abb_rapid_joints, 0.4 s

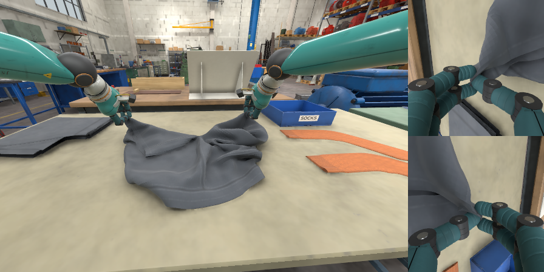R joints 78 40 -73 55 56 -43 46, 748 -226 90, 68 1 -74, 74 -1 68, 0, tips 0 -4 141, 12 7 144, -12 8 145. L joints 77 45 -77 61 -128 40 -128, 738 250 85, 70 0 -71, -71 0 -70, 0, tips 0 4 142, 12 -8 145, -12 -5 144. Torso joints 484. Base. Head -4 27. Camera 199 -7 269, 89 -6 -45, -7 -100 0
T_ROB_R: MoveAbsJ [78.0,40.1,-73.1,55.0,56.1,-43.1,45.6], vmax, fine, tool0;
T_ROB_R: g_MoveTo 0.0;
T_ROB_R: Set_thumb [0.0,-3.9,141.4];
T_ROB_R: Set_index [11.5,6.5,144.0];
T_ROB_R: Set_middle [-11.5,8.1,144.9];
T_ROB_L: MoveAbsJ [77.2,45.0,-77.2,60.9,-127.6,40.1,-128.0], vmax, fine, tool0;
T_ROB_L: g_MoveTo 0.0;
T_ROB_L: Set_thumb [0.0,3.5,141.8];
T_ROB_L: Set_index [11.5,-7.8,144.7];
T_ROB_L: Set_middle [-11.5,-5.1,144.0];
Set_torso [483.6];
Set_base [0.0,0.0,0.0];
Set_head [-4.0,27.0];

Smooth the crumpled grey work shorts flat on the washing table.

T_ROB_R: MoveAbsJ [80.6,34.1,-70.9,41.0,68.5,-47.9,30.1], vmax, fine, tool0;
T_ROB_R: g_MoveTo 36.0;
T_ROB_R: Set_thumb [0.0,-22.4,145.4];
T_ROB_R: Set_index [11.5,21.4,146.5];
T_ROB_R: Set_middle [-11.5,20.1,146.5];
T_ROB_L: Set_thumb [0.0,-18.0,127.9];
T_ROB_L: Set_index [11.5,12.1,134.5];
T_ROB_L: Set_middle [-11.5,11.5,134.8];
Set_base [0.1,0.0,0.0];
